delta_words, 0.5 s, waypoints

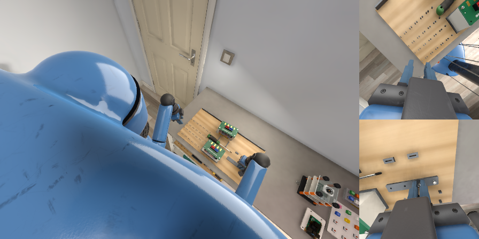R 402 842 108, 0 100 0, 75 0 -66, 8. L 8 719 389, 32 95 -2, -5 0 -100, 30. Base. Camera 874, 0 88 48, 100 0 0

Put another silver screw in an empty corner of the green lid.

R left 5 up 16 away 4 ccw 9 close 8 L right 0 B499499500
